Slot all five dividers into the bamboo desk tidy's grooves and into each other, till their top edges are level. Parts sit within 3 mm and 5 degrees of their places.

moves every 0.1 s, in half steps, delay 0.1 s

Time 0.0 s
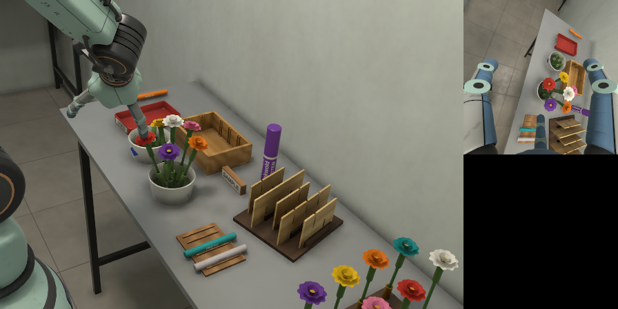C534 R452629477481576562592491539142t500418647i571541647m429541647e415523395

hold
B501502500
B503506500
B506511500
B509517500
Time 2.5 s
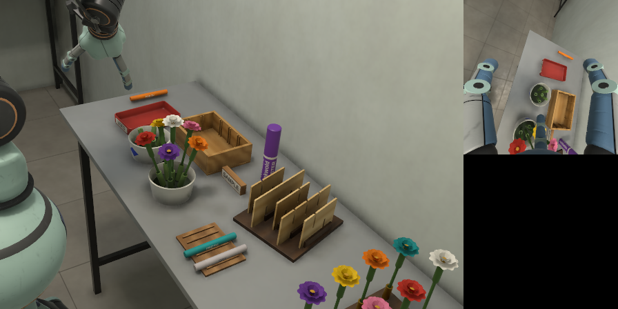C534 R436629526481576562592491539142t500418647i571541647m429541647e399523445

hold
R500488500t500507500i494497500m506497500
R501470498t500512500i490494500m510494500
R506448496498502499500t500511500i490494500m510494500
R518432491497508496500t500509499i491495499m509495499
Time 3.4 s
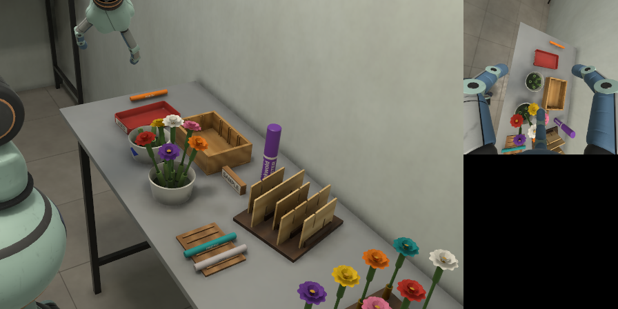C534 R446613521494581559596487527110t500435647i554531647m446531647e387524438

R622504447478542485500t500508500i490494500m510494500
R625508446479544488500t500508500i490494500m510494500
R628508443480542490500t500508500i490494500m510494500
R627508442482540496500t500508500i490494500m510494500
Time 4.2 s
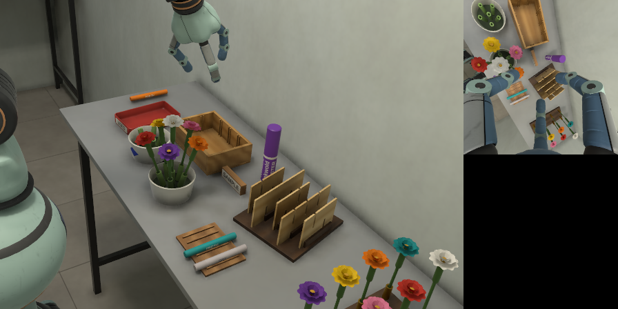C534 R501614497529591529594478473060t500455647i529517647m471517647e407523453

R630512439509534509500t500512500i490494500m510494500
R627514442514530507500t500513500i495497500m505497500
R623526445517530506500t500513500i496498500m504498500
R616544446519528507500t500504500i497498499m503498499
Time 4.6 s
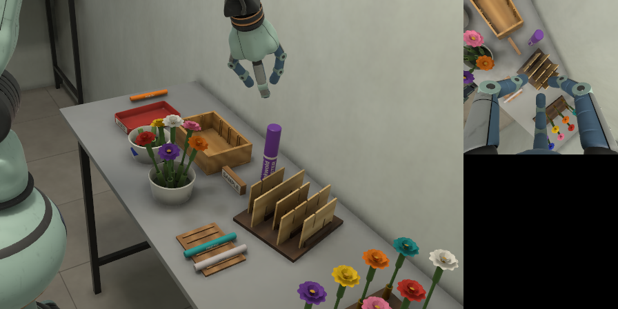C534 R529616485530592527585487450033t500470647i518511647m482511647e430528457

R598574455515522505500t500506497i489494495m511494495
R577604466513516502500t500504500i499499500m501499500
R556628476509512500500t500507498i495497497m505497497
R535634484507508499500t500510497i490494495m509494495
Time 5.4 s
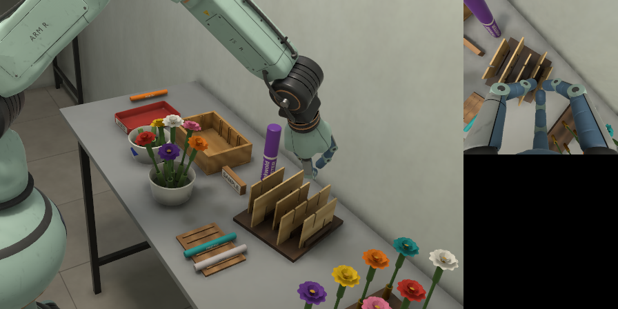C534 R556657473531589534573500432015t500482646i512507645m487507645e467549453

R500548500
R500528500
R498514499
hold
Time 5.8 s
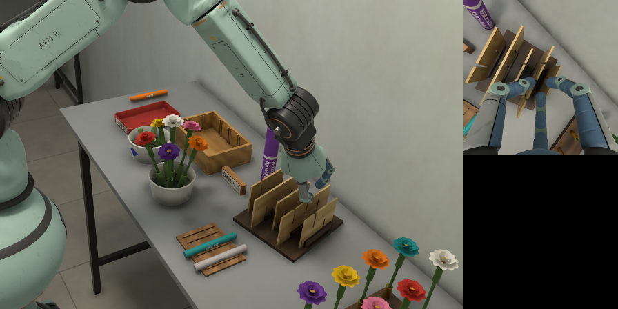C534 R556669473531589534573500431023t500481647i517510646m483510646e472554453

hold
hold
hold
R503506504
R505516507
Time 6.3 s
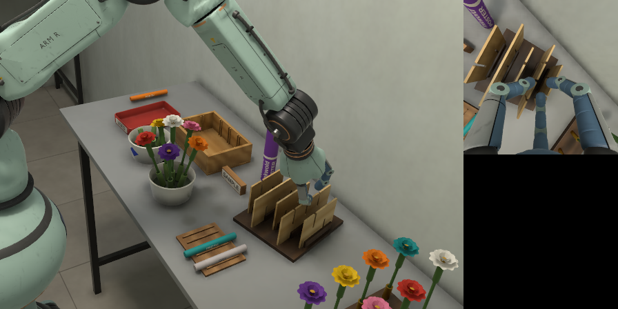C534 R556669473532589534573500431023t500481647i517510646m483510646e472554453

R505530507
R506538505
R503536504
R499530502t500506500i496498500m504498500
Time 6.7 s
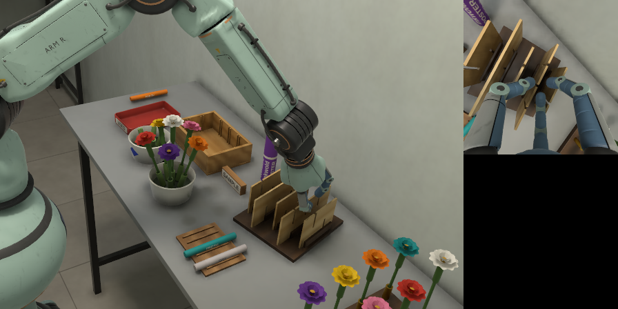C534 R557676474531589534573500431023t500481647i517510647m483510646e475558454

R499522502
R499514502t500506500i496498500m504498500
R499508502t500506500i496497500m504497500
Rt500506500i496497500m504497500
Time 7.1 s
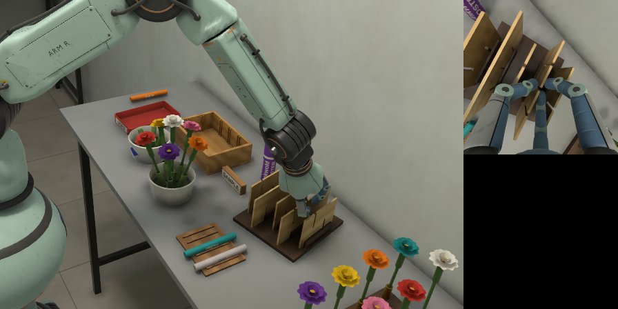C534 R557680474531589534573500431013t500487647i513508647m487508647e477561454

Rt500506500i496497500m504497500
Rt500500499i495497500m500500499
Ri495496499m499500499
Ri494496499
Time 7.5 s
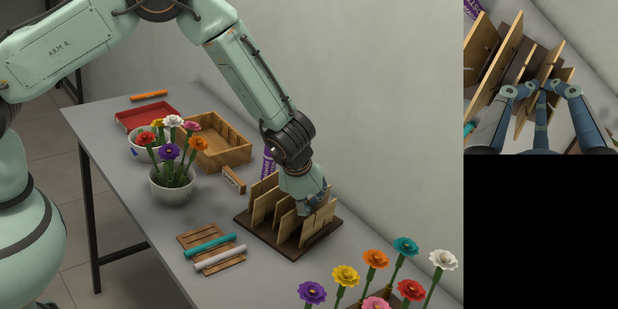C534 R557680475532589534573500431008t500489648i509506648m489507647e477561454

Rt500508497i494495496m506496497
Rt500519490i483489487m519489488
R500498500t500527483i474483476m528484478
R500488500t500528481i473481473m529483475
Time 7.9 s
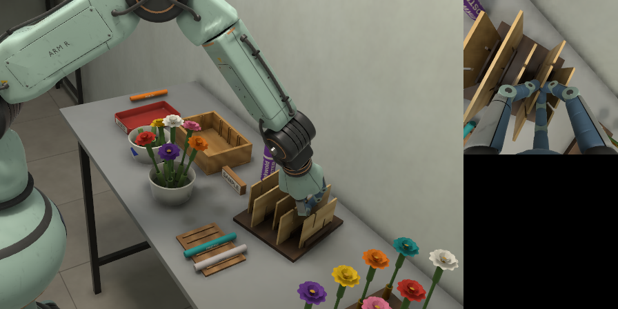C534 R557680475532589534573500431001t500491647i504505646m493505644e477561454

R498472499i474481474m527483476
R498446499t500526482i472481473
R500420500
R500394500
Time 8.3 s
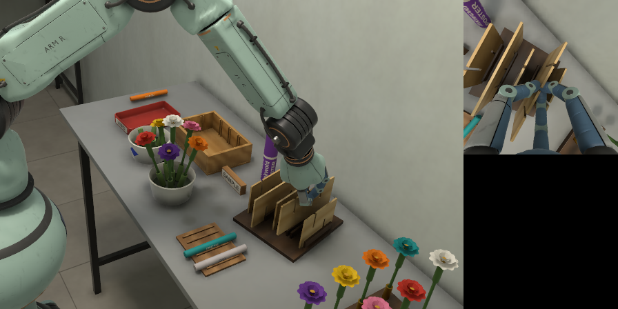C534 R557672475532589534573500431000t500491646i504505645m494505644e475557454

R498378499
R497368501
R495370506500496500500
R480388523499486502500
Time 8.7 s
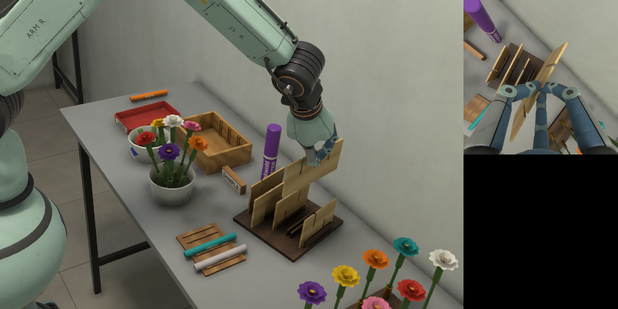C534 R556645475532588534573500432000t500491646i504505645m494505644e463546454

R462406546499474502500
R441438574500462500500
R427464593500452500500
R417484604499446502500
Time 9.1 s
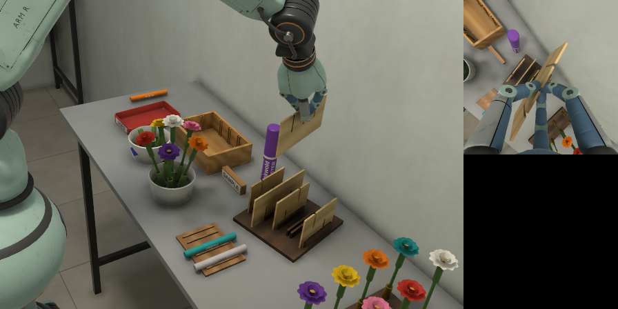C534 R546627487524589540586500450000t500491646i504505645m494505644e452538456

R420496603501444503500
R420502603502444501500
R416504606502444501500
R417502606501444503500
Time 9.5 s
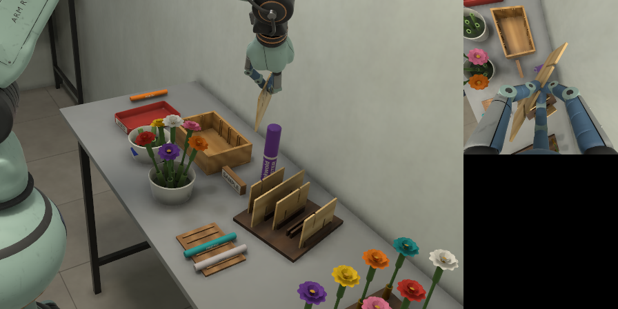C534 R527626510506589545599499488000t500491646i504505645m494505644e447536462

R416502608501442503500
R420510603502446501500
R421524602502448501500
R432556589501454503500
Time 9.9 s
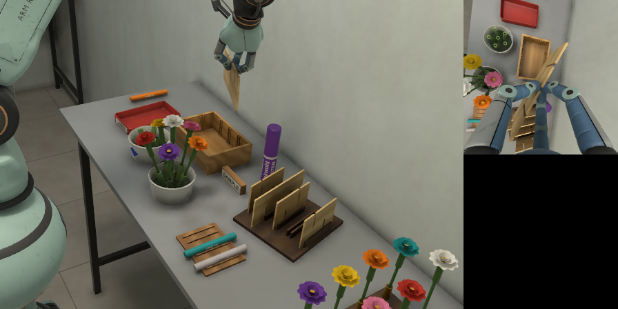C534 R508627532487589544595500530000t500491646i504505645m494505644e445536469

R444586573501462503500
R465600548502474501500
R480600528500486500500
R490586511500494500500
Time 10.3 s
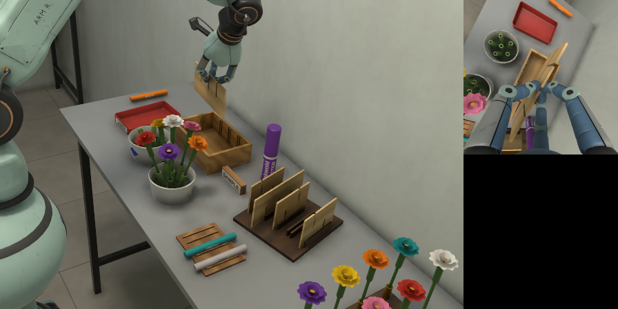C534 R497646546475589539585501553000t500491646i504505645m494505644e450543480

R496570503
R500550500
R500536500
R500522500
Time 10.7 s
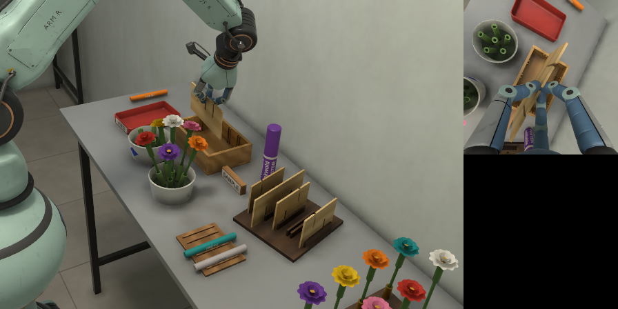C534 R496660547474589538584501554000t500491646i504505645m494505644e456550484

R500512500
hold
hold
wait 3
R502506501502496501500
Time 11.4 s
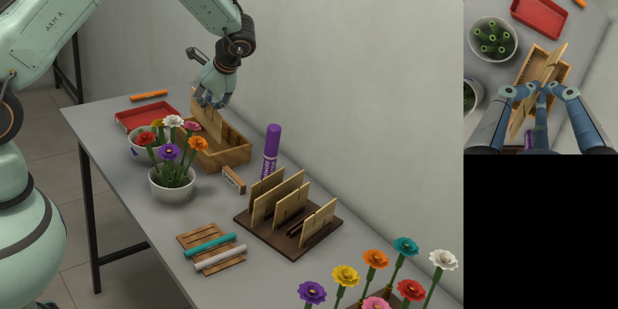C534 R496662547475589538584501554000t500491646i504505645m494505644e457551485

R502512501502492501500
R502516501502490501500
R502514501502490501500
R500510500502494501500
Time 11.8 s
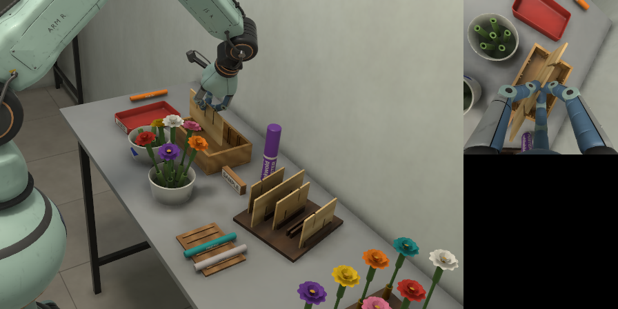C534 R496664547472588538581501558000t500491646i504505645m494505644e458553486

R500506500502496501500
hold
hold
R500500500
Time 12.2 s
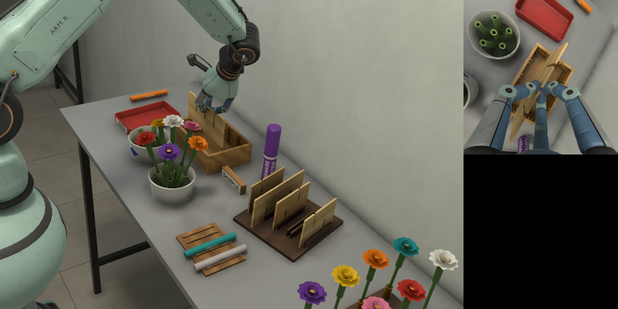C534 R496666547470588538579500561000t500491646i504505645m494505644e460555487

hold
hold
R500504500
R500506500
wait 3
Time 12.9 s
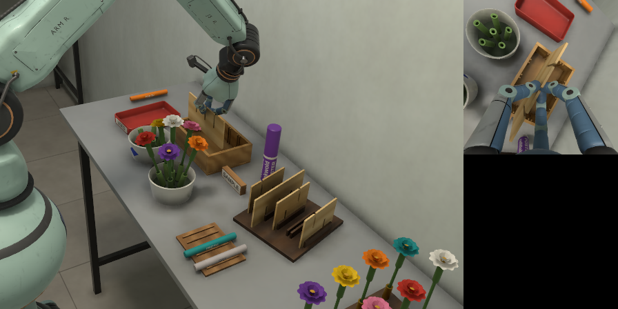C534 R496667547470588538579500561000t500491646i504505645m494505644e460555487

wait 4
R500502500
R498504499498502499500
R497508501
R499512502500500500500
R502516501
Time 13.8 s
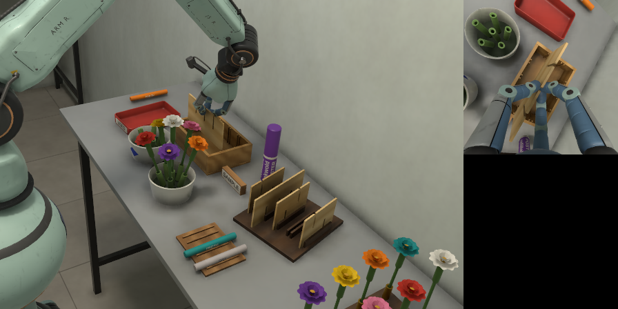C534 R496668547471588538580501560000t500491646i504505645m494505644e460555487

R501520498
R500528500
R499532502
R499532502
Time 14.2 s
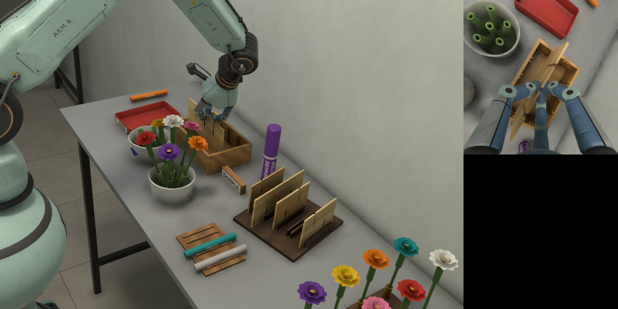C534 R496672547471588538580500560000t500492646i504505645m494505644e462557488

R497534501
R499532502
R499532502
R497528501
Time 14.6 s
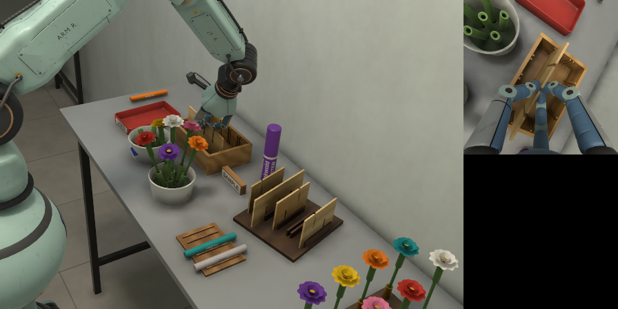C534 R496679547471588538580501560000t500492646i504505645m494505644e464561489

R499522502
hold
hold
hold
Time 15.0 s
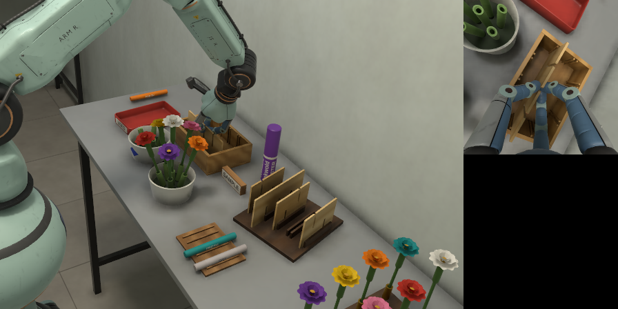C534 R496681547471588538580500560000t500491646i504505645m494505644e465563490

R499506502t500514492i485489488m514491490
R499502502t500501500i499500500m501500500
R499500502t500498500i502501500m498501500
R501498503t500500499i501500500m500500499
R501486503t500498499i501500499m499500499
R501470503t500497500i504502500m497501500
R500440500t500493500i509503500m494503501
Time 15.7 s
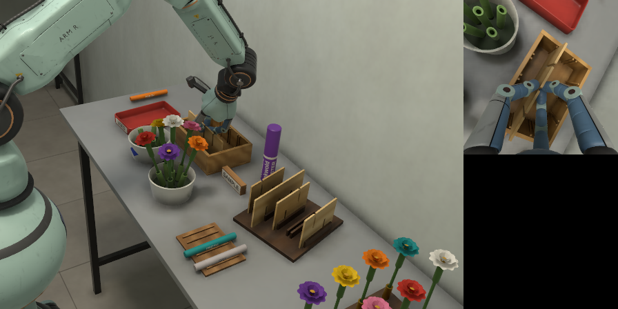C534 R496680547471588538580501560005t500488646i506507646m492506644e465562490

R502414496500502500500t500493500m494503502
R511394483500508500500t500495500i507502501m495502502
R521390466500518500500t500499500
R541406435500536500500m498501501
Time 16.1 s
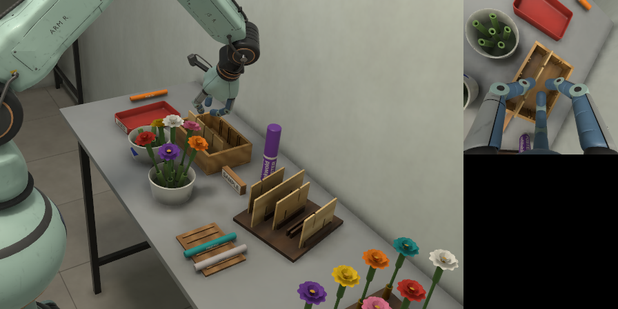C534 R497663546472588539581500558019t500481646i514509646m486509646e459553485

R558436410499550502500i501500500
R571464392499560502500
R575488388498562499500m499500500
R576500386498564499500
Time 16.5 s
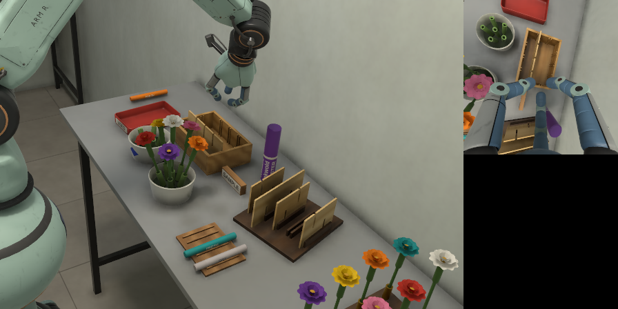C534 R510647528487588546596501526021t500481646i516510647m484509646e453542472

R575502383498566499500
R575500383498566499500
R575502388498566499500
R575518390498564499500
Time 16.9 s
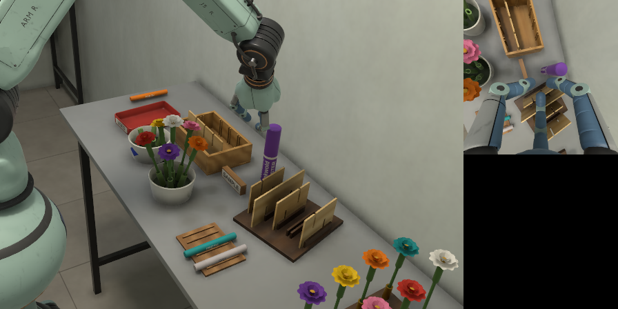C534 R528647503510588546597501477022t500481646i516510646m484509646e453539462

R571536397498560499500
R558560419498548499500
R540580446498532499500
R521582470498518499500
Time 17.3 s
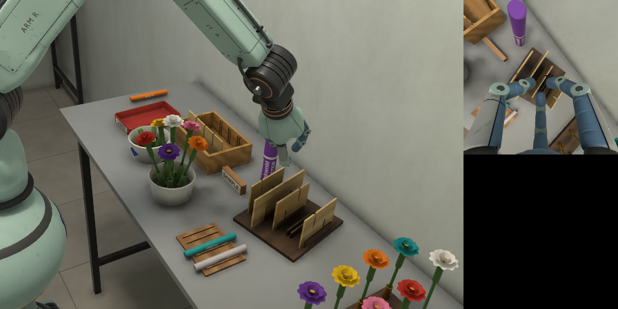C534 R543654481528588537579501438022t500481646i516510646m484509646e459543456

R508568488498508499500
R501550498
R499532502
R500514500
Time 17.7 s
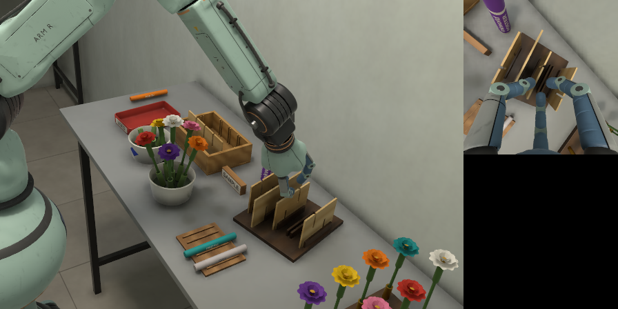C534 R546669477531589534573501432022t500481646i516510646m484509646e467550456

R500504500
hold
hold
hold
R500512500
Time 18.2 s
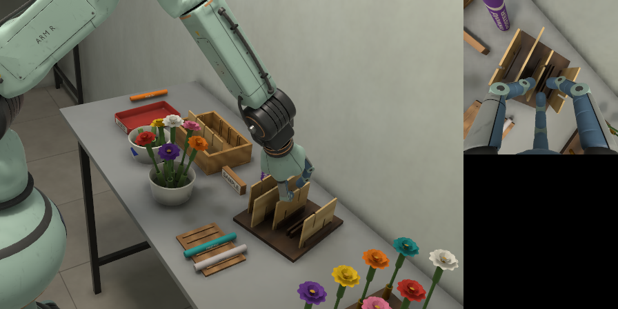C534 R546671477531589534573500432022t500481646i516510646m484509646e468551456

R500524500
R500534500
R499536502500502500500t500505500i496497500m504498500
R499530502
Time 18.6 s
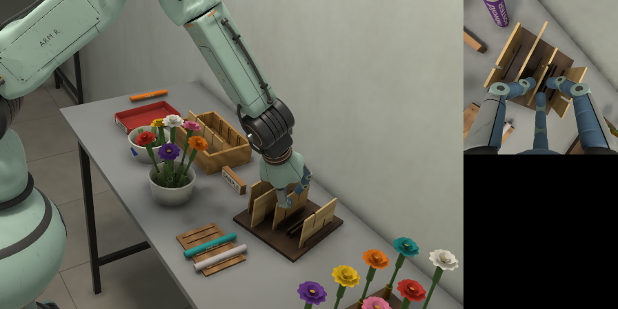C534 R546677477531589534573500431022t500481646i516510646m484509646e471553456

R499522502m504498500
R499510502t500505500i496498500m504497500
Ri496498500m504498500
Rt500505500i496498500m504497500
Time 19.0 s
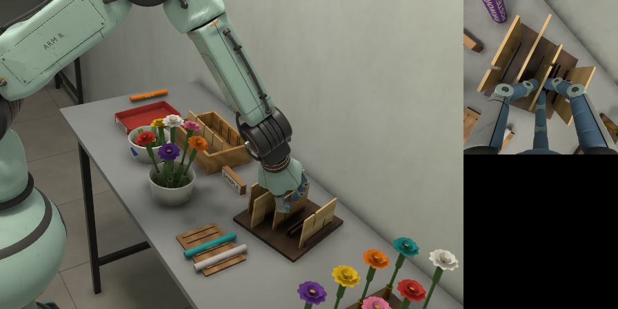C534 R546681477531589533572500431010t500488647i512507647m488507647e473556456

Rt500499500i495497500m505497500
Rt500499500i500499500m505497500
Rm505496499
Rt500508497i493495496m507495496
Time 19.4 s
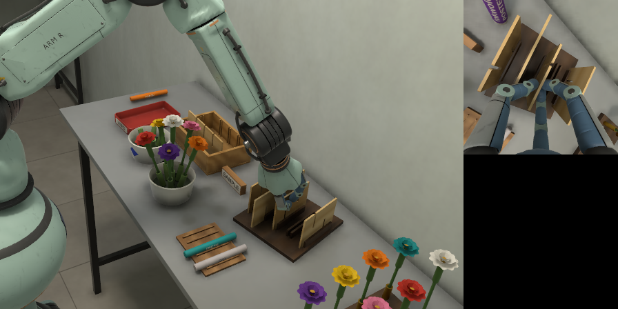C534 R546680477531589533572500431006t500487647i509505647m493505647e473556456

Rt500518490i480488486m518489485
R500498500t500526483i470483475m527483474
R500486500t500528481i471482473m527482472
R500470500t500526483m527483474
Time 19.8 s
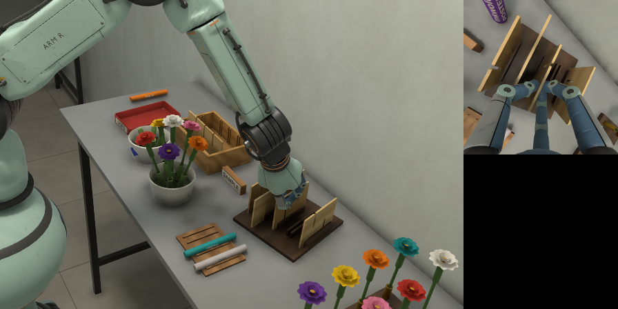C534 R546680477531589533572500431000t500490646i505504645m497504645e473556456

R500442500
R498414499
R499384497
R498368499
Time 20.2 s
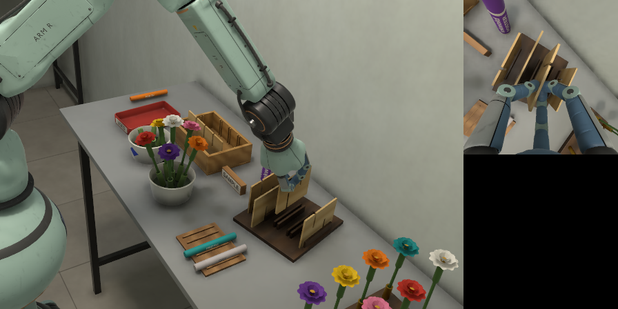C534 R546665477532589534572500431000t500490646i505503645m498504644e467549456

R494362508498500499500
R485372522498502499500
R467392548498506499500
R449418577498508499500
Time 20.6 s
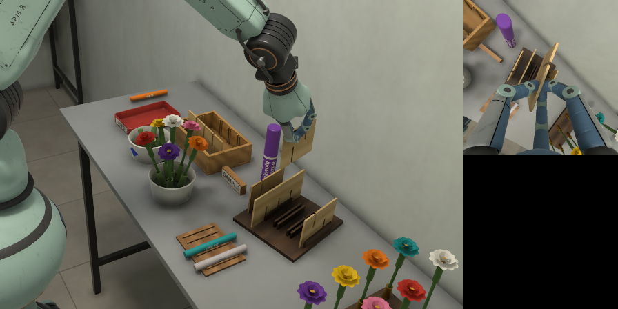C534 R543636480533589532571499430000t500490646i506503645m498504644e450537456

R433448601496510498500
R423474611496512498500
R420486617498512499500
R420494617500512500500
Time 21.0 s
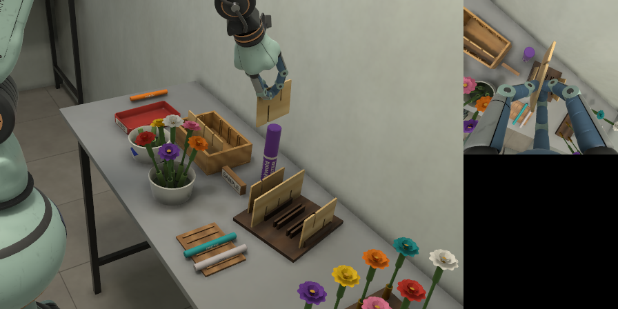C534 R528626502537589527566496425000t500490646i506503645m499504644e434530461

R421498615500510500500m524482476
R419500619502510501500
R421506615503510504500
R420514617504508504500
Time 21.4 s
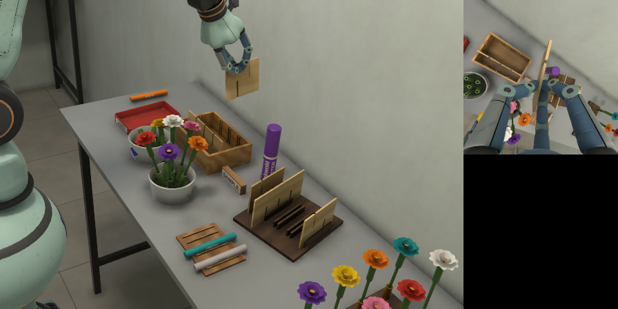C534 R510626527539589524560496420000t500490646i507502646m499504643e426528465

R424530610505508503500
R430550601505506503500
R448574579504504504500
R464594556505504503500
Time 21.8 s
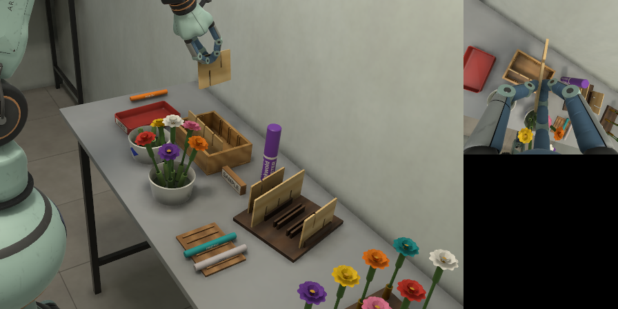C534 R494634550538589524556498417000t500490646i508501646m500505643e426530474

R479592530
R489576513m522482477
R496558503
R500540500
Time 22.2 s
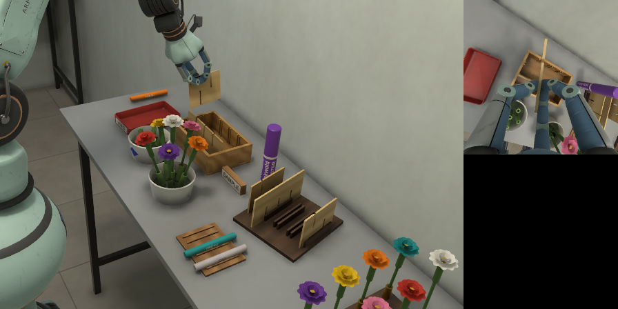C534 R489652556538589525555500416000t500490646i508501646m501505643e431537486

R501524498
R501512498
R501504498
hold
